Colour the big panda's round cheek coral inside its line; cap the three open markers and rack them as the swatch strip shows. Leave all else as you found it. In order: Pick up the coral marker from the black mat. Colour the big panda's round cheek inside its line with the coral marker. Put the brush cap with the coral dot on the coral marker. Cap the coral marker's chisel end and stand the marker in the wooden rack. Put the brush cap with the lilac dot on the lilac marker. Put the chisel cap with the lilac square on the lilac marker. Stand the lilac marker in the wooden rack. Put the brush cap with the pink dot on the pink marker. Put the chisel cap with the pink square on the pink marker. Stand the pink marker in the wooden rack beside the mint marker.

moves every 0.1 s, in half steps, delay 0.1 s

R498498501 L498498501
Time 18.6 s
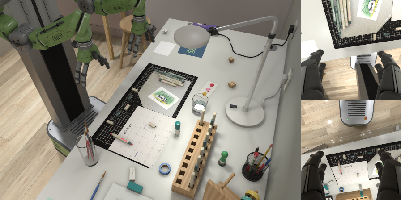C547 R435682464500600500559500581126t518426647i518574647m482574647r482426647e365647483 L485691526500600500441500419126t518574647i518426647m482426647r482574647e421650563

B502496503
B508486511
B515474522
B522462532
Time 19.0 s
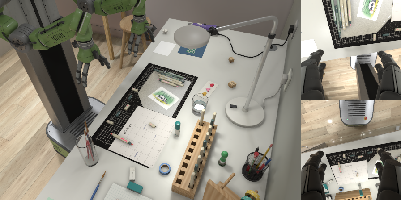C547 R436681462500600499556501583126t518426647i518574647m482574647r482426647e366647477 L485691525500600499444499417126t518574647i518426647m482426647r482574647e419650558

B526455538
B529451541
R501502497 B528452540
B525457537
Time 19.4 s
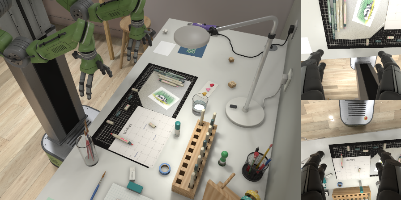C547 R443682443500600500546500589126t518426647i518574647m482574647r482426647e372647453 L483690512500600501454501411126t518574647i518426647m482426647r482574647e415650539

B520465530
B514476521
B506490510
L497500508
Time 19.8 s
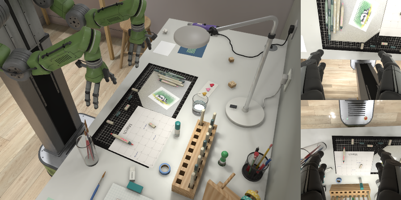C547 R448682435500600501539500592126t518426647i518574647m482574647r482426647e376647440 L484691507500600501461501408126t518574647i518426647m482426647r482574647e413650530

hold
hold
hold
hold
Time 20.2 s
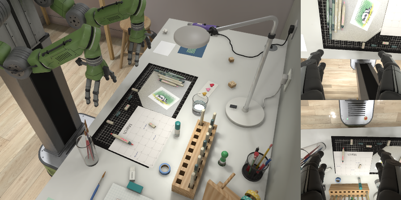C547 R448682438500600500540500592126t518426647i518574647m482574647r482426647e376647441 L483691509500600500460500408126t518574647i518426647m482426647r482574647e413650530

hold
hold
hold
hold
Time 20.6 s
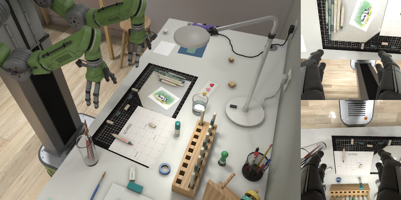C547 R448682436500600500540500592126t518426647i518574647m482574647r482426647e376647440 L484691508500600500460500408126t518574647i518426647m482426647r482574647e413650530

hold
hold
hold
hold
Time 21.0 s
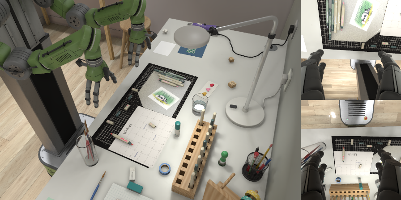C547 R448682437500600500540500592126t518426647i518574647m482574647r482426647e376647441 L484691508500600500460500408126t518574647i518426647m482426647r482574647e413650530

hold
hold
hold
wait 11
R506494478490494497500 L500500494500518500500t500495500i500505500m500505500r500495500
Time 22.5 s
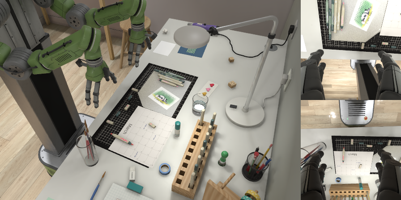C547 R448682437500600500540500592126t518426647i518574647m482574647r482426647e376647441 L484691508500600500460500408126t518574647i518426647m482426647r482574647e413650530

R514488451481488495500 L502502484500538500500t500490500i500510500m500510500r500490500
R527476418466480490500 L506506472500566500500t500488500i500512500m500512500r500488500
R537464390452472487500e520518496 L508508462500590500500t500490500i500511500m500511500r500489500e511506495
R544448374443468489500 L508508456500604500500t500493500i500511500m500511500r500489500
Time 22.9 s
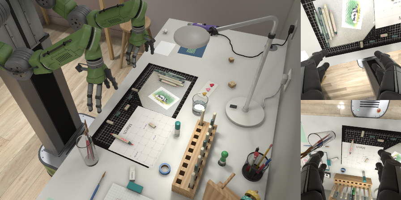C547 R454677419508597477526521594126t518426647i518574647m482574647r482426647e379648440 L485692502500600500423500437107t518561647i518439647m482439647r482561647e416651528

R545434371440468490500 L508506451500610500500t500495500i500511500m500511500r500489500
R545420378436468492500 L506504450498614501500t500495500i500511500m500511500r500489500e520500485
R545408384434468492500e510508498 L503504449498614501500t500494499i500511499m500511499r500489499e517494484
R543394394433470495500 L502504447497612499500t500493500i500511495m500511495r500489495
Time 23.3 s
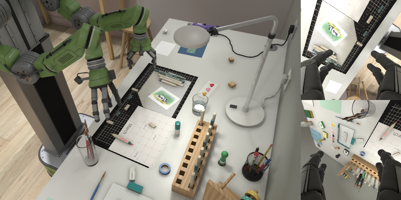C547 R465660391523577440506560580126t518426647i518574647m482574647r482426647e384650439 L487694491500600500401499517087t518554647i518452647m482452647r482548647e421652525

R540384403431472496500e509502496 L502504447497614499500t500492500i500512490m500512490r500488490e521506478
R539376415430474498500e501500497 L501502445500614500500t500491499i500513485m500513485r500487485e521504476
R535370427429476501500e501496497 L499502444500614500500t500491495i500511488m500511488r500489488e520502475
R535360443428476504500 L497500445498614501500t500491492i500510493m500510493r500490493
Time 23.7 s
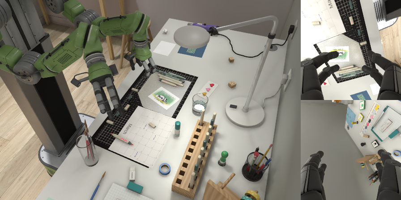C547 R474633371538539416494591540126t518426647i518574647m482574647r482426647e387649437 L487695479500600501450499586059t518543645i518468633m482468633r482532633e426653520

R531352455424478505500 L496498443498614501500t500491489i500510498m500510498r500490498
R527350472422480506500 L494498444499612498500t500488489i500505500m500505500r500495500e516502472
R525346488419482509500e505502496 L492496443497612499500t500490492i500505500m500505500r500495500e515496472
R523346508416484511500e502496495 L489494442498614501500t500492496i500503500m500503500r500497500e516496470
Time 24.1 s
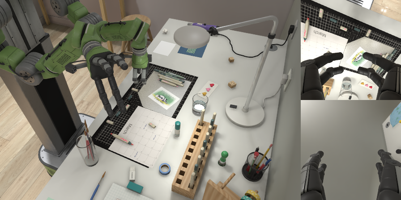C547 R482599363550493413485597483126t518426647i518574647m482574647r482426647e390649435 L486695466500600500533500594037t518530632i518476631m482476631r482524631e429653513

R520348527414486511500e502494495 L487492441500614500500t500493498e514496466
R518358544410488513500 L485492441499614498500t500496499i500501499m500501499r500499499
R516368560407490515500 L483492442497614499500t500494498i500506497m500506497r500494497e510496468
R514384576405492517500 L480490441498612501500t500497500i500501500m500501500r500499500e510492466
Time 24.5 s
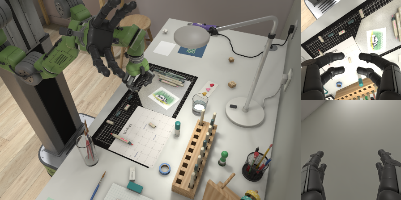C547 R487567372560448438479564426126t518426647i518574647m482574647r482426647e391646432 L484693452500600500594500535027t518523630i518479630m482479630r482521630e432652506

R512402588404496518500e505484485 L478490440500612500500t500498499i500505499m500505499r500495499e509492464
R509430591409498516500e506494489 L477490444498606501500t500500501i500498502m500498502r500502502e505492465
R504446589414498511500e507488484 L477488449498598501500i500498501m500498501r500502501e504492468
R517472605403498522500e502478484 L475486450497600499500e504494468
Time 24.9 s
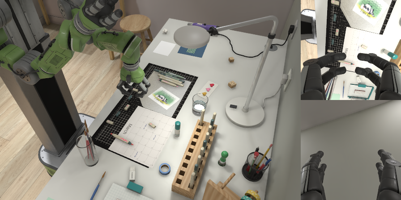C547 R489550391567428480476504403126t518426647i518574647m482574647r482426647e392642430 L479691440499600500590501457024t518521630i518481630m482481630r482519630e434650498

R515494604402502521500e514494477 L471486445497608499500e499488466
R507514597404502518500e517502482 L468484444499612498500e499486461
R508538583402502521500 L464482443500612500500
R505556569401502521500 L462480444498612501500
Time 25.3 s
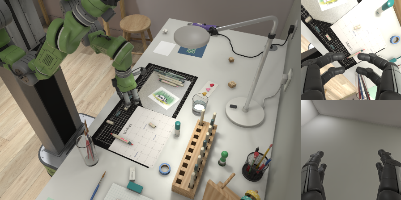C547 R492554413578443527478435427126t518426647i518574647m482574647r482426647e394641426 L472688427500600501528501404026t518521631i518479631m482479631r482521631e433647490

R501574556402502521500 L461480447498610501500
R495590536403502522500 L465482456497596499500
R490600517404500524500 L471486466497574499500
R482606494404500524500 L482492482500546500500
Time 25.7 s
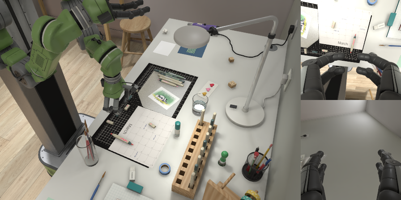C547 R492574421585487551491401489126t518426647i518574647m482574647r482426647e396638421 L465685416500600500458500409026t518521631i518479631m482479631r482521631e432647482

R478610472405500526500 L493494494500520500500
R469608450408498529500
R459604431410498533500
R449594417415498535500
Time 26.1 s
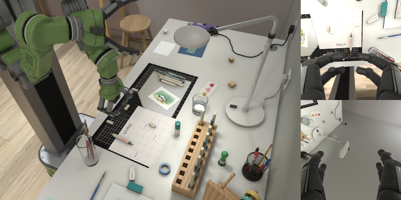C547 R486600409582538542510417556126t518426647i518574647m482574647r482426647e396634416 L464684415500600500450500414026t518521631i518479631m482479631r482521631e432646481

R443580409421498534500
R450560419436498528500
R464538443456500520500
R479520470475500512500
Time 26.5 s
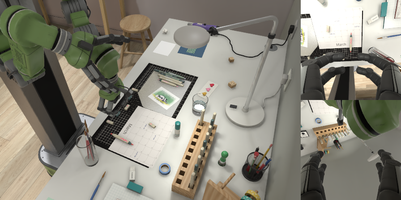C547 R475615391571568518522455586126t518426647i518574647m482574647r482426647e395631415 L464684415500600500450500413026t518521631i518479631m482479631r482521631e432646481

hold
hold
R500498504
hold
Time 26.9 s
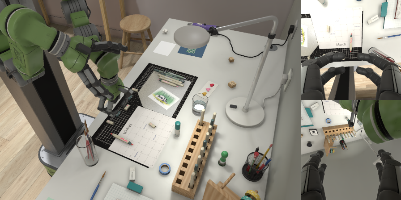C547 R474616389569571515523459588126t518426647i518574647m482574647r482426647e395631415 L464684415500600500450500413026t518521631i518479631m482479631r482521631e432646481

R497498503 L496498502
R496496506 L495496504
hold
hold
hold
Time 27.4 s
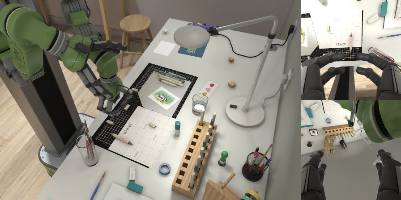C547 R474615390569570515523459588126t518426647i518574647m482574647r482426647e395631415 L464684415500600500450500413026t518521631i518479631m482479631r482521631e432646481

hold
R499500503 L499500503
R499506503e502506499 L499506503e502508499
R500516504e502516499 L499516503e502518499
R500526504e502528499 L499526503e502528499
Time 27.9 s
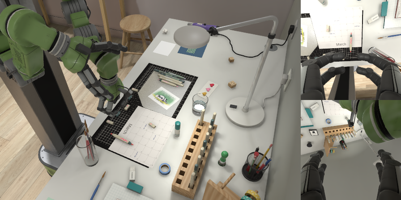C547 R474617390569571515523459588126t518426647i518574647m482574647r482426647e395632415 L464686415500600500450500413026t518521631i518479631m482479631r482521631e432648481

R499536503e502538499 L499536503e502536499
R497546503e500546500 L499546503e502544499
R497552503e500552500 L499552503e500550500
R499548503e502548499 L499548503e502548499
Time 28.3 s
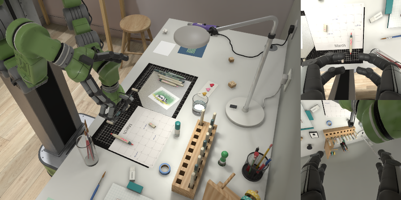C547 R474628390569570515523459588126t518426647i518574647m482574647r482426647e395642415 L464696415500600500450500413026t518521631i518479631m482479631r482521631e432658481

R499542503e502542499 L499542503e502544499
R498538505e502540499 L499538503e502542499
R498538505e504542498 L499538503e502542499
R499542503e504544498 L499542503e502544499
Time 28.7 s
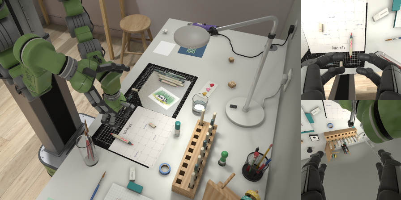C547 R474637390569570515523459588126t518426647i518574647m482574647r482426647e395652415 L464706415500600500450500413026t518521631i518479631m482479631r482521631e432667481

R499544503e502544499 L499544503e502544499
R499542503e502542499 L499542503e502542499
R499538503e502540499 L499540503e502540499
R499536503e502538499 L499538503e502540499
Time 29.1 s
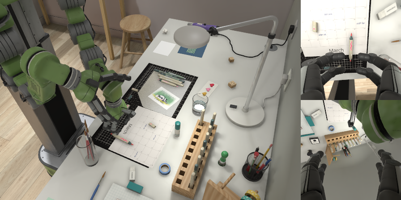C547 R474647390569570515523459588126t518426647i518574647m482574647r482426647e395662415 L464715415500600500450500413026t518521631i518479631m482479631r482521631e432677481

R497538503e502540499 L499538503e502540499
R499540503e502542499 L499538503e502540499
R499538503e504540498 L499538503e502540499
R499538503e502540499 L499538503e502540499
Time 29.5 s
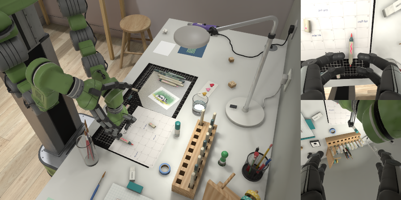C547 R474656390569570515523459588126t518426647i518574647m482574647r482426647e395671415 L464724415500600500450500413026t518521631i518479631m482479631r482521631e432686481

R499534503e502538499 L499534503e502538499
R499526503e504530498 L499526503e503532497
R497514503e505520496 L499514503e503520497
Re506510498 L499504503e504508498
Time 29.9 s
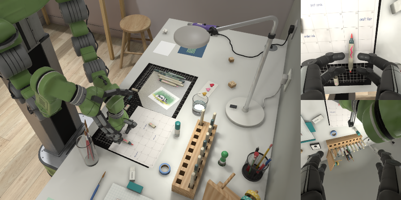C547 R474662390569571515523459588126t518426647i518574647m482574647r482426647e395677415 L464730415500600500450500413026t518521631i518479631m482479631r482521631e432693481

Le504502498
hold
hold
L501504502500502500500
L501510502
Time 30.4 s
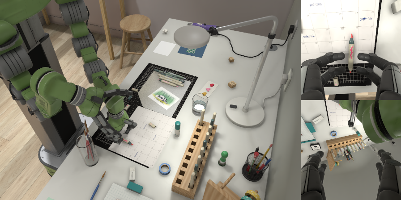C547 R474662390569570515523459588126t518426647i518574647m482574647r482426647e395677415 L464730415500600500450500414026t518521631i518479631m482479631r482521631e432693481

L502516499
L502522499
L503524501
L501524502
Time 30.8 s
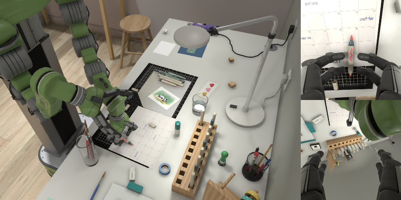C547 R474662390569570515523459588126t518426647i518574647m482574647r482426647e395677415 L464735415500600500449500414026t518521631i518479631m482479631r482521631e432696481

L499520503
L499516503
L499508503
L499504503t500496500i500503500m500503500r500497500
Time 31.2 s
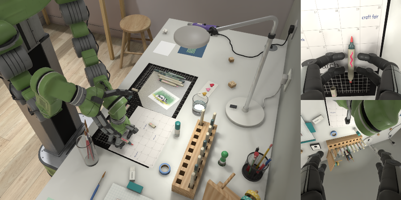C547 R474662390569570515523459588126t518426647i518574647m482574647r482426647e395677415 L465739415500600500449500414026t518521631i518479631m482479631r482521631e432699481

L499502503500502500500t500494500i500505500m500505500r500495500
hold
L499500503t500496500i500505500m500505500r500495500
Li500505500m500505500r500495500
